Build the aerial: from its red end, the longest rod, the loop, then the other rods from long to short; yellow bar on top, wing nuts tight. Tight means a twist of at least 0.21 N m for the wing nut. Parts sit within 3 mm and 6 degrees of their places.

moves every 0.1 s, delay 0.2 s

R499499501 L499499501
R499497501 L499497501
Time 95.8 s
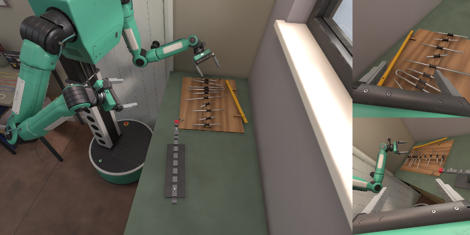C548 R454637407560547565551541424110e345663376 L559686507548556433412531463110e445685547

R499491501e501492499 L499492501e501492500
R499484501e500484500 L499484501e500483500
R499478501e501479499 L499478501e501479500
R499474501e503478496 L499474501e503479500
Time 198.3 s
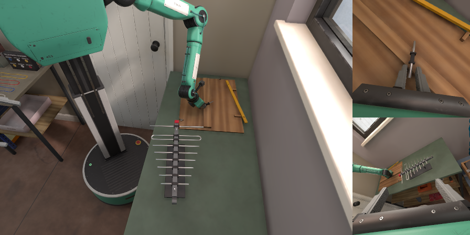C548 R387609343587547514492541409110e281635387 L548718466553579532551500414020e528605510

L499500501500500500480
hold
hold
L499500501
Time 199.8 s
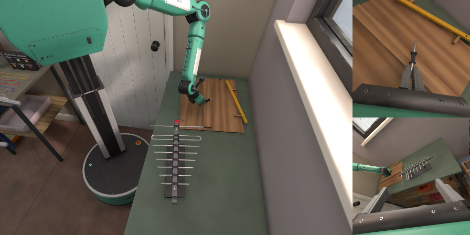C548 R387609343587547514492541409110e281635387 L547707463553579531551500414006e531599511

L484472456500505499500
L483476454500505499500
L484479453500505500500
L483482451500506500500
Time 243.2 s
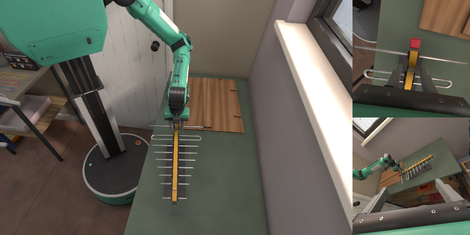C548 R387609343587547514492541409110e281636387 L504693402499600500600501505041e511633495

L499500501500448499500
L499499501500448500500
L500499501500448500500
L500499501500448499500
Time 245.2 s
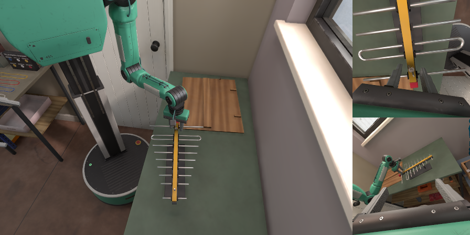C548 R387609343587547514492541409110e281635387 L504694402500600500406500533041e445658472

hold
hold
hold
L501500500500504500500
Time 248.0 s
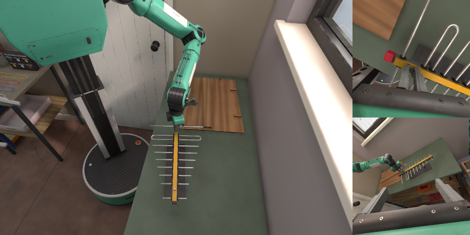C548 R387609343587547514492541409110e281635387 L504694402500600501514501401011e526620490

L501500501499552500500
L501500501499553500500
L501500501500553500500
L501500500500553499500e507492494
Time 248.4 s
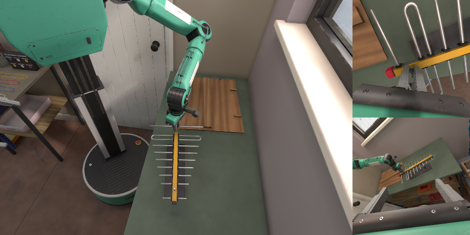C548 R387609343587547514492541409110e281635387 L504694402500600501438500421011e532614487

L501500500499552500500
L501500500499549500500
L501500500499530500500
L501500500500510500530
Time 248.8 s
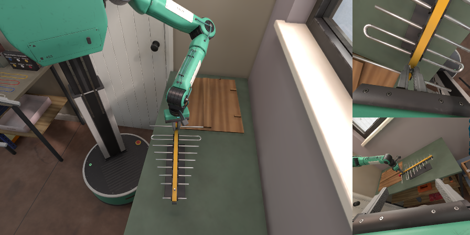C548 R387609343587547514492541409110e281635387 L504694402500600501401500490011e535609484

hold
L500499500499500500500
L499499500
L499499501500499499500
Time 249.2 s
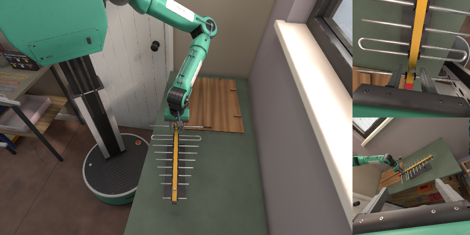C548 R387609343587547514492541409110e281635387 L505695402500600501400500507041e537608483

L499497501500494499500
L499495500500487500500
L500496500500471500500
L499498501500455500500
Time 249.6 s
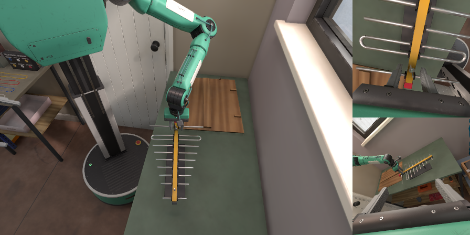C548 R387609343587547514492541409110e281635387 L505694402500600500400500501041e536608484

L499499501500449500500
L499500501500448500500
L500500501500448500500
L500499500500448499500
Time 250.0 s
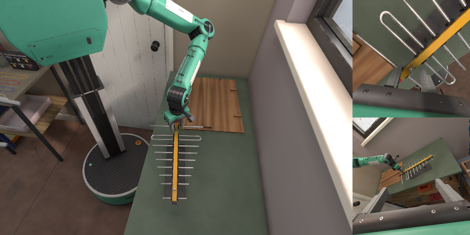C548 R387609343587547514492541409110e281635387 L505693402500600501421500439041e534611486

L499499500500448499500e487516506
L499499501500447500500
L499500502500448500500
L499500501500448500500
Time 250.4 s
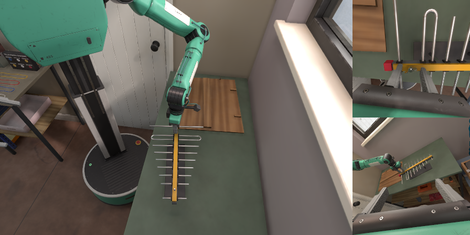C548 R387609343587547514492541409110e281635387 L505693402500600501488501401041e530616488

L500500500500448500500
L499499500500448500500
L499499501501448500500e479519505
L499499501500448500500
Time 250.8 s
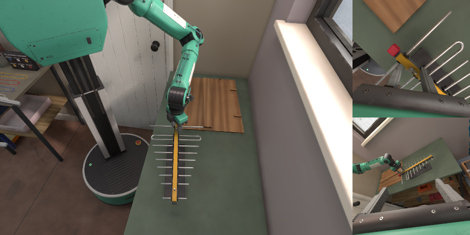C548 R387609343587547514492541409110e281635387 L505694402499600500563501422041e524622492

L499500501500448500500
L499500500500448500500
L500500500500448499500
L500499500500448499500
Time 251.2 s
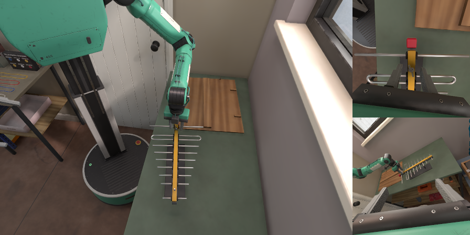C548 R387609343587547514492541409110e281635387 L504694402499600500600501491041e514631494

L499499501500449500500
L499499501500449500500
L500500501500448500500e459525493
L500500500500448500500
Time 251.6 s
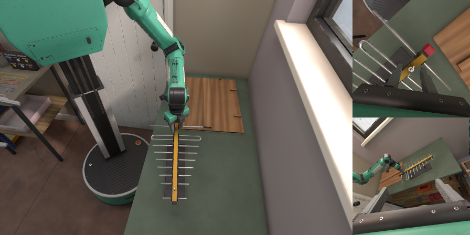C548 R387609343587547514492541409110e281635387 L504693402499600500583501556041e501640495

L499500501500448500500
L500499501500448499500
L500499501500448499500
L500499500500448500500
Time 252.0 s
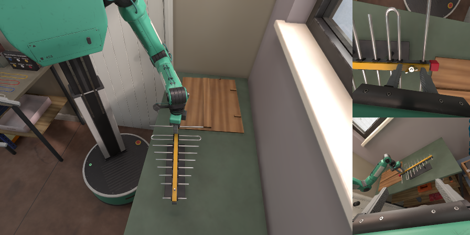C548 R387609343587547514492541409110e281636387 L504694402499600500507500600041e482650492

L499500501500448500500e458511477
L500500501500449499500
L500499501500449499500
L500499501500452500500
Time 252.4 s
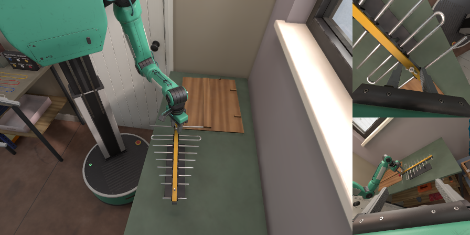C548 R387609343587547514492541409110e281635387 L504694402500600500433500575041e462656483

L500500501500470500500e478501481
hold
L501499501500499499500
hold
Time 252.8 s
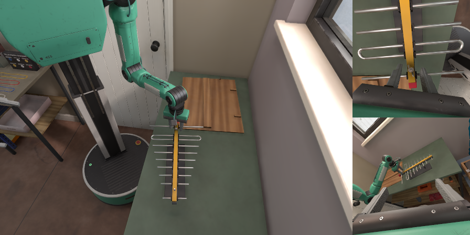C548 R386609342587547514492541409110e281635387 L504694402500600500404500528041e447658473

L500500501
L500502501
L500503501
hold
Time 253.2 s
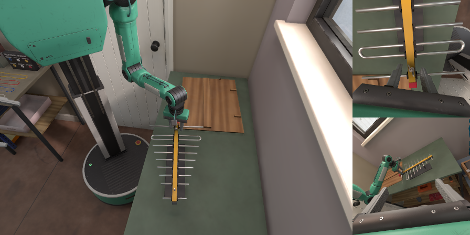C548 R387609343587547514492541409110e281635387 L504694402500600500404500528041e447658473

L501500501
L501500501500500500460
hold
L500499501
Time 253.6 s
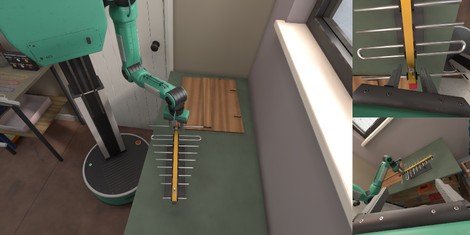C548 R387609343587547514492541409110e281635387 L504695402500600500404500528041e446658473

hold
L500499501500504500500
L500499501500522500500
L500499500500541500500e535497525
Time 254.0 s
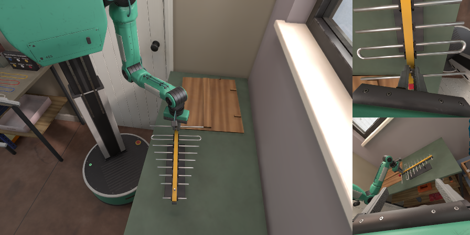C548 R387609343587547514492541409110e281635387 L504695402500600501404500528011e447658473

L500499500500550500500
L500499500500552500500
L500499500500552500500
L500499500500552500500e548487522
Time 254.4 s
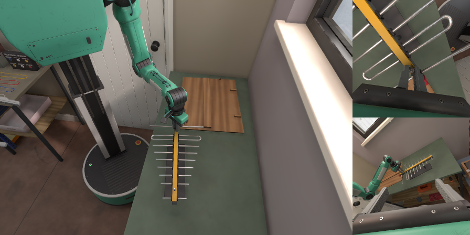C548 R387609343587547514492541409110e281635387 L504695402500600500438500579011e459657482

L500499500500552500500
L500499500500552500500
L500499500500552500500
L500499501500552500500
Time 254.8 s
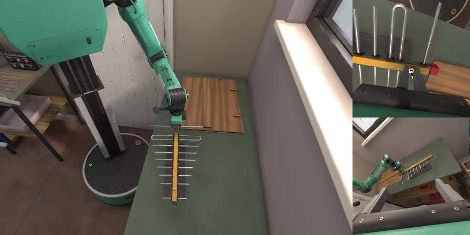C548 R387609343587547514492541409110e281636386 L504695402500600500503500600011e479651491

L499499501500553500500
L499499501500552500500
L499499501500552500500
L500499501500552500500
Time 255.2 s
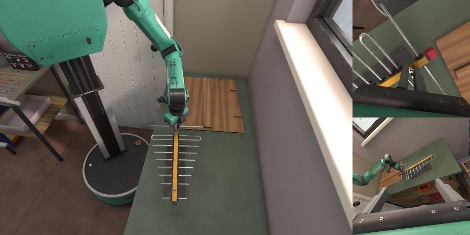C548 R387609343587547514492541409110e281636386 L504695402499600500580500560011e498642495

L500499501500551500500
L500499501500552500500
L500499501500552500500
L500499501500551500500
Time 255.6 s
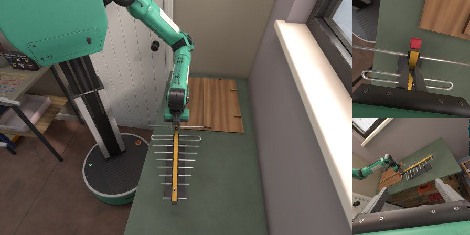C548 R387609343587547514492541409110e281636387 L504695402499600500599501485011e512632494

L500499501500552500500
L500499501500553500500
L500499501500552500500
L500499501500552500500
